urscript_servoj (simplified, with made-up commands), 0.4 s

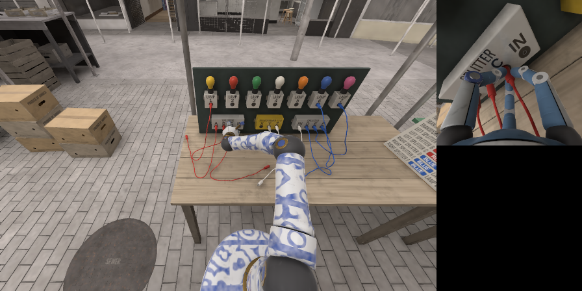R joints 18 74 47 81 28 -49 99, 818 67 102, 91 -13 -39, -41 -30 -86, 10, tips 0 -13 145, 10 5 146, -12 8 146. Torso joints 568. Base. Head 0 46. Camera 20 151 774, 70 0 -72, 0 -100 0
servoj([0.3094, 1.2877, 0.8265, 1.4100, 0.4924, -0.8637, 1.7259])
rq_move(237)
set_thumb([0.000, -0.013, 0.145])
set_index([0.010, 0.005, 0.146])
set_middle([-0.012, 0.008, 0.146])
set_torso([0.568])
set_base([0.000, 0.000, 0.0000])
set_head([-0.0005, 0.8008])

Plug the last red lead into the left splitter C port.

servoj([0.3081, 1.2902, 0.8250, 1.4068, 0.4937, -0.8608, 1.7243])
rq_move(227)
set_thumb([0.000, -0.017, 0.145])
set_index([0.013, 0.007, 0.146])
set_middle([-0.014, 0.009, 0.146])
set_head([-0.0027, 0.8003])
